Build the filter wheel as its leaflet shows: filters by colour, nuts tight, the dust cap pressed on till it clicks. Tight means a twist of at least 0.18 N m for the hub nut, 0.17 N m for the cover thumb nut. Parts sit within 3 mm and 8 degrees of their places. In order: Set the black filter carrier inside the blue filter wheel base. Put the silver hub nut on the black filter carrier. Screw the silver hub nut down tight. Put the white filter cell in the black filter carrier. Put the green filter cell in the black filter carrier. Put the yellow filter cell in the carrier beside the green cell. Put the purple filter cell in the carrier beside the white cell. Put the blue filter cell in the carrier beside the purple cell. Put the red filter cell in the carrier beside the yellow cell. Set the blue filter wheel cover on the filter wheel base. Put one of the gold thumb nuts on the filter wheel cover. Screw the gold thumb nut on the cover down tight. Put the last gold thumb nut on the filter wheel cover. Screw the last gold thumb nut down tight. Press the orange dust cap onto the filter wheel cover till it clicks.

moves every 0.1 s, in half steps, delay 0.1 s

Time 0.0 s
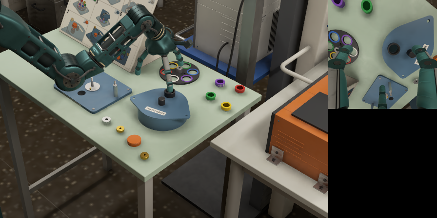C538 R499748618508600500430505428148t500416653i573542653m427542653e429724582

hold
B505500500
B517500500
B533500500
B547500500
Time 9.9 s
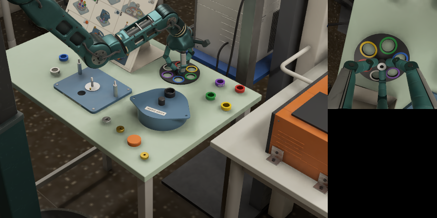C538 R514769658500600500426500432021t500480650i516509650m484509650e445725614

R500500500500464500500
R500500500502432501500t500498501i503502501m497502501
R500500500502416501500t500497501i504502501
R501500498500412500500t500498502i503502502m497502502
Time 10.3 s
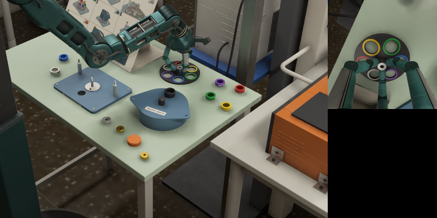C538 R514769658500600500452500413024t500479651i517510650m483510650e448723613

R501498498500412500500t500501500i499499500m501499500
R502498501502416501500t500500501i501501501m499500501
R502498501502446501500t500502499i498499499m503499499
Rt500505498i494496497m506496497
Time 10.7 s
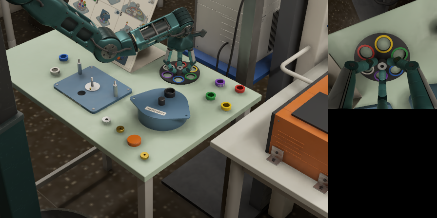C538 R514769658500600500510500400026t500478652i518511651m482511652e456716613

R498500499500498500500t500499501i501500501m499501501
Rt500500501i501501502m499501502
Rt500497501i504502502m500500502
Rm503498501
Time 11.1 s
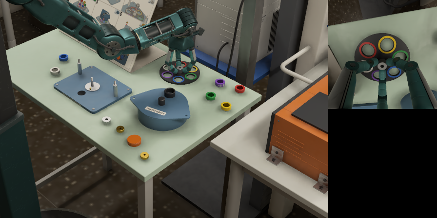C538 R514769658500600500513500401025t500479652i518510652m482510652e456716613

Rt500498500m504498500
Rt500501500i499499500m501500500
Rt500509497i487493495m510494494
Rt500501500i498499500m502499500
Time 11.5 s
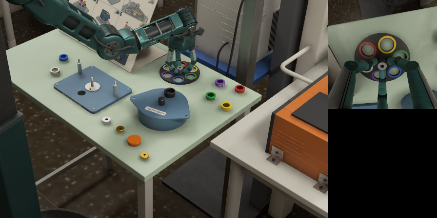C538 R514769658500600500513500401023t500479652i519511652m486508652e456716613

Rt500503501i497498501m499501501
Rt500506498i493496497m508495496
Rt500515492i481489488m519489487
Rt500517490i478488485m522487484
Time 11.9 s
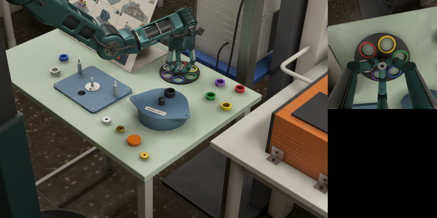C538 R514769658500600500513500401017t500482652i515509652m488507652e456716613

Rt500516491i481489487m520488486
Rt500517491i480488487m521488486
Rt500518491i479488486m522487485
Rt500518490i478487485
Rt500519490m522487484
Rt500519489i477487484m523486483
R500490500t500520489m524486483
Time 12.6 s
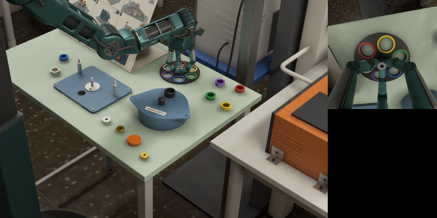C538 R514769658500600500513500401014t500482651i514508651m489506651e456716613

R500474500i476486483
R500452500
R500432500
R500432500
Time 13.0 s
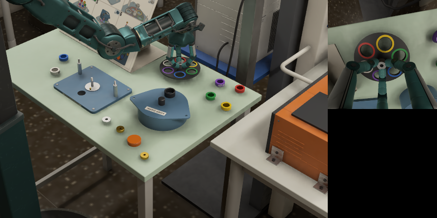C538 R514760658500600500513500401013t500481652i513507650m490506650e457715614

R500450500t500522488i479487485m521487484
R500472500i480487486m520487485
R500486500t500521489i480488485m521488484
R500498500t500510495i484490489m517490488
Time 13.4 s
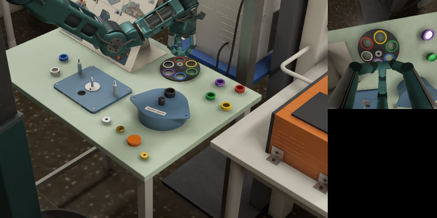C538 R514753658500600500513500401000t500492647i507504647m496502647e458714614

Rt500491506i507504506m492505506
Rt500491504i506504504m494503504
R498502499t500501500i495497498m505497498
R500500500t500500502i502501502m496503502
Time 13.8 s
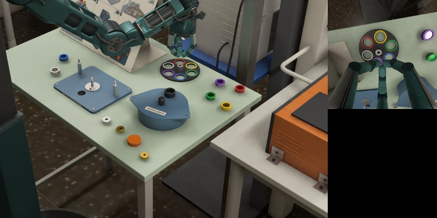C538 R514753658500600500513500401007t500485651i510506650m492504650e458714614

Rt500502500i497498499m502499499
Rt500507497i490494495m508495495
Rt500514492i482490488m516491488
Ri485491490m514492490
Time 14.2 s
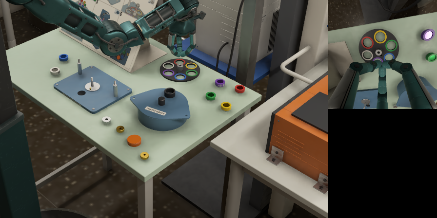C538 R514753658500600500513500401000t500491649i506504649m494503649e458713614

Rt500509495
R501508506500496500500t500505497i491495493m509495493
R500522513500492500500t500494500i503502499m497502499
R500532520500490500500t500485503i514508503m485508503
R502534521500488500500t500483504i517510504m483510504
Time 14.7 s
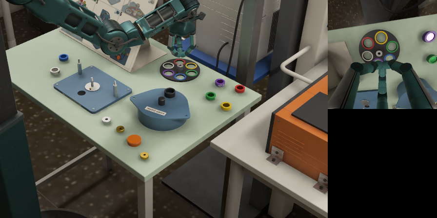C538 R514756660500600500516500401002t500489649i508504648m493504648e459713616

R501528516501490498500t500488503i514508504
R500518507i507504502m493504502
R499510502m498501501
hold
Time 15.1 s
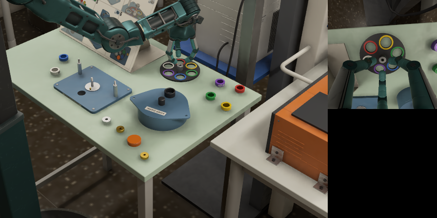C538 R514761662500600500522500402035t500474652i523513653m478513652e459712617

hold
Ri499500500
hold
hold
R501512498497500500500
